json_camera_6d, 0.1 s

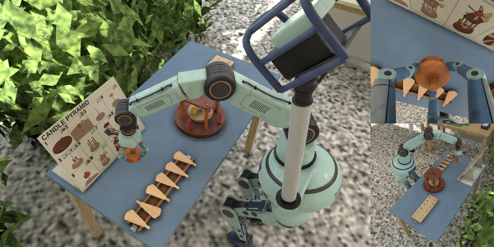R -219 122 1297, -2 64 76, 66 -56 50, 60, tips 0 -36 146, 34 19 147, -33 20 146. Base. Camera 1186, 1 -65 -76
{"arm": {"position": [-0.219, 0.122, 1.297], "rotation": [-0.751, -0.516, 0.412, 0.660, -0.564, 0.497], "gripper": 0.060, "thumb": [0.000, -0.036, 0.146], "index": [0.034, 0.019, 0.147], "middle": [-0.033, 0.020, 0.146]}, "base": [0.000, 0.000, 0.000]}

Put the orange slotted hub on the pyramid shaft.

{"arm": {"position": [-0.181, 0.072, 1.295], "rotation": [-0.727, -0.530, 0.438, 0.687, -0.551, 0.474], "gripper": 0.045, "thumb": [0.000, -0.017, 0.139], "index": [0.005, 0.003, 0.134], "middle": [-0.006, 0.003, 0.134]}, "base": [0.000, 0.000, 0.000]}
